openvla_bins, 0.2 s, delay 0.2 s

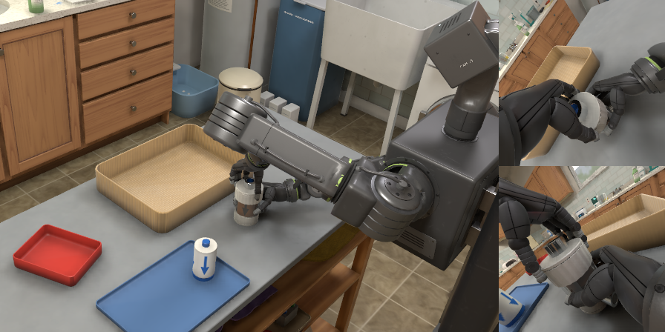R -6 104 1542, -65 59 -49, -76 -44 48, 57, tips 13 6 105, 17 75 105, 3 76 106, -10 76 102, -24 73 92. L 3 60 1515, -3 89 45, 47 42 -78, 66, tips 12 -3 105, 18 -81 106, 3 -82 105, -11 -76 102, -23 -77 90. Base. Camera 1800, 11 -82 -56

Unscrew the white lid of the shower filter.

128 128 128 128 128 128 135 128 128 128 128 128 128 128 128 128 128 128 128 128 128 128 128 127 128 136 60 82 160 128 128 128 128 128 128 128 128 128 128 127 129 128 128 128 128 128 128
